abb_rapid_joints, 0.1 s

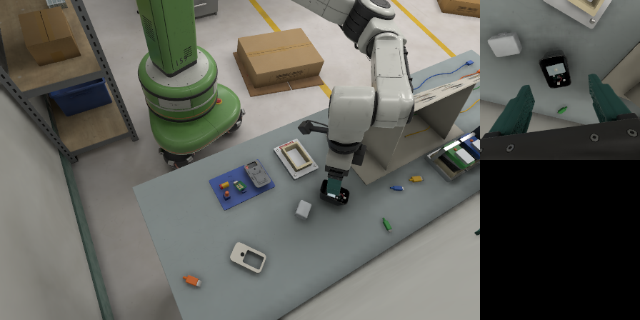R joints -19 83 81 80 -67 -95 -81, 885 -196 898, 24 9 -97, -37 93 -1, 75. Torso joints 329. Camera 926 -626 1499, -33 40 -85, 70 71 7
MoveAbsJ [-18.6,83.3,81.1,80.4,-66.9,-95.0,-80.7], vmax, fine, tool0;
g_MoveTo 75.0;
Set_torso [329.5];

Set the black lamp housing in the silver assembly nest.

MoveAbsJ [-18.8,84.6,82.7,79.3,-67.5,-93.6,-80.6], vmax, fine, tool0;
Set_torso [326.5];
